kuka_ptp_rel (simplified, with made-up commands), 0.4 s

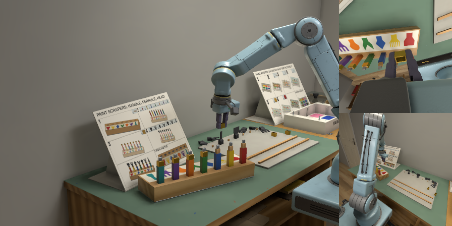R joints -13 24 25 104 -34 61 40, 477 249 1040, 8 -2 -100, -17 -99 0, 20. Torso joints 519. Base. Camera -520 1579 1526, 66 -70 -26, -73 -69 0

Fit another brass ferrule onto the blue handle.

PTP_REL {A1 -12.05, A2 1.98, A3 -0.82, A4 -2.44, A5 -1.50, A6 1.94, A7 16.33}
GRIP(0.1)
